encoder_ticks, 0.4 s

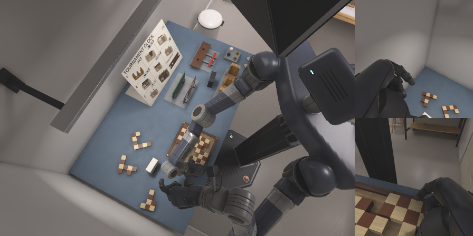R joints -18 52 -51 28 73 -109 -87, 350 18 28, -37 -43 -82, -76 65 0, 48, tips 15 3 125, 15 86 125, 7 45 63, -10 43 56, -22 41 51. L joints 29 80 -30 100 60 -103 71, 521 102 502, 13 -63 -77, -98 -20 0, 39, tips 15 -10 124, 16 -83 125, 6 -44 74, -10 -40 66, -22 -40 59. Torso joints 641. Base. Camera 538 155 1208, -11 -33 -94, -97 24 2
1848,2643,1473,2369,2881,812,1057,48,15,3,125,15,86,125,7,45,63,-10,43,56,-22,41,51,2375,2957,1710,3188,2726,881,2854,39,15,-10,124,16,-83,125,6,-44,74,-10,-40,66,-22,-40,59,641,0,0,2048

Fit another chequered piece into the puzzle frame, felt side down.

1847,2642,1473,2369,2881,813,1057,52,15,1,124,15,90,125,7,45,62,-10,44,56,-21,41,51,2375,2956,1710,3188,2726,881,2854,39,15,-10,124,16,-84,125,6,-43,74,-10,-40,66,-21,-40,59,641,0,0,2048
